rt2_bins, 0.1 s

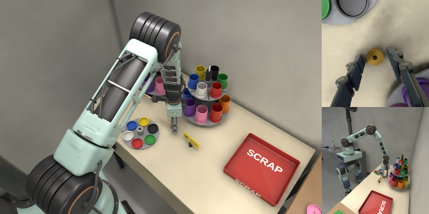R 471 230 23, 0 0 -100, 58 82 0, 48. Base. Camera 114 -249 905, 33 53 -78, 81 -58 -6

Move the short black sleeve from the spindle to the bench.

0 128 128 133 128 128 128 166 128 128 128
